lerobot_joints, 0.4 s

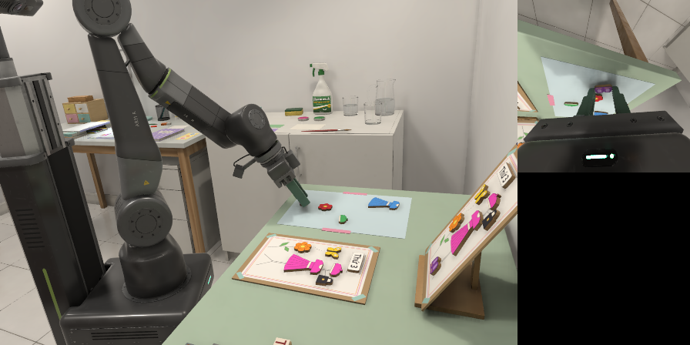R joints -27 8 126 -34 21 52, 428 80 24, 51 4 -86, -8 100 0, 31. Torso joints 245. Base. Camera 414 -759 391, -10 94 -33, 99 7 -10
{"j1.pos": -27.2, "j2.pos": 7.9, "j3.pos": 126.3, "j4.pos": -34.0, "j5.pos": 20.5, "j6.pos": 52.0, "grip.pos": 28, "t1.pos": 244.9, "forward.pos": 0.0, "left.pos": 0.0, "turn_left.pos": 0.0}

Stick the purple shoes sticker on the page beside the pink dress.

{"j1.pos": -20.7, "j2.pos": 1.3, "j3.pos": 126.9, "j4.pos": -26.7, "j5.pos": 25.5, "j6.pos": 44.0, "grip.pos": 27, "t1.pos": 245.0, "forward.pos": 0.0, "left.pos": 0.0, "turn_left.pos": 0.0}
